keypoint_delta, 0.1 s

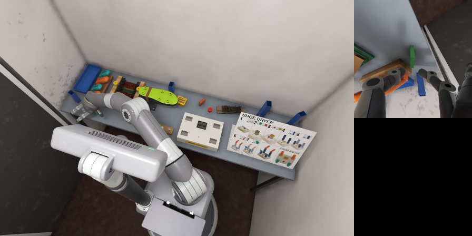R -585 1271 715, -38 86 33, -75 -8 -65, 32, tips 0 -31 176, 30 125 157, 0 24 178, -30 125 157. Base. Camera 1368, -1 90 44, 100 1 0

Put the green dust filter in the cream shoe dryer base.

R500500500493499495507501507t500505500i500501500m500499500r500501500
